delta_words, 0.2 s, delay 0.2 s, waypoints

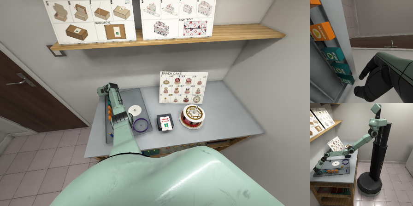R -459 722 692, -11 69 72, -97 8 -22, 11, tips 20 35 149, 20 78 150, 8 52 89, -14 49 80. Base. Head -43 52. Camera 1611, 0 79 62, 100 0 0

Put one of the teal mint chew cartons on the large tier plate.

R down 20 near 2 tipnear 1 close 1t500500500i500501500m500500501r500500501 B500500499
